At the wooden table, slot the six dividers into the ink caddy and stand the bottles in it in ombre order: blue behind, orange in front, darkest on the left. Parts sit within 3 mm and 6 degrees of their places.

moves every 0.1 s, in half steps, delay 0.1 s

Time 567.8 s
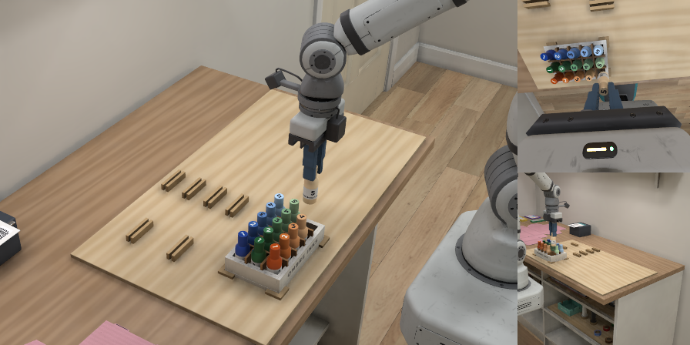C535 R533687508500600500552500585015e611579499

R501540494
R500520500
hold
R500500500
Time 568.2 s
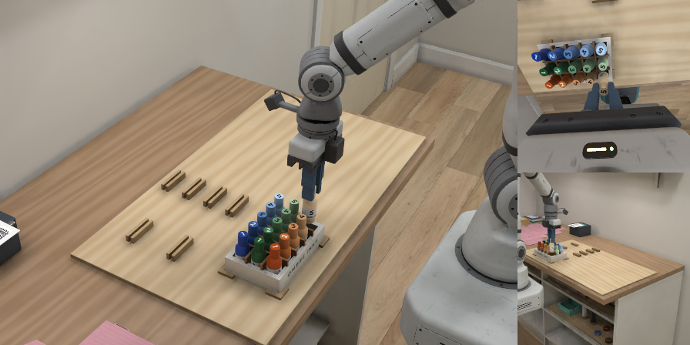C535 R533693507500600500552500585015e608580499

hold
hold
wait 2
R500508500
R502516500
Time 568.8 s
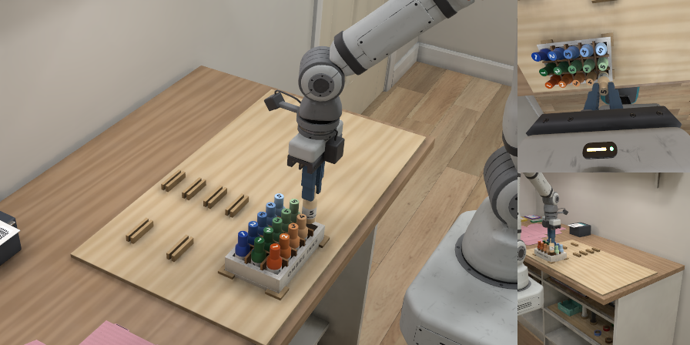C535 R533694507500600500552500585015e607580499

R502520502
R502522502
R500528500
R500534500
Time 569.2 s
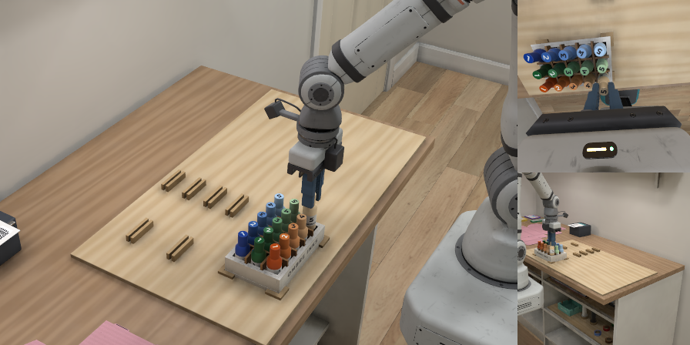C535 R533699508500600500552500585015e604580500

R500532500
R500526500
R500514500
hold
